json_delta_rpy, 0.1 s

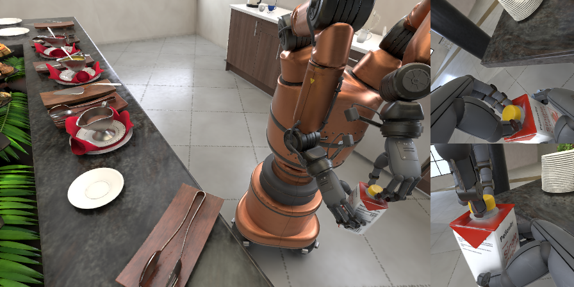R 520 -39 116, 22 83 -51, 96 -27 -2, 51, tips 13 7 104, 17 70 105, 3 71 105, -10 70 102. L 523 -41 202, 0 0 -100, -99 -11 0, 21, tips 13 -20 105, 18 -54 106, 3 -54 105, -10 -47 102. Camera 860 -376 564, -76 -3 -65, -10 99 6

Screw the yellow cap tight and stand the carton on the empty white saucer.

{"right": {"grip": 0.45}, "left": {"position": {"x": -0.7, "y": -0.6, "z": -0.3}, "rotation": {"roll": -0.1, "pitch": 0.2, "yaw": -11.7}, "grip": 0.07, "thumb": {"thumb_x": -0.2, "thumb_y": -1.0, "thumb_z": -0.4}, "index": {"index_x": -0.3, "index_y": 1.4, "index_z": -0.5}}}
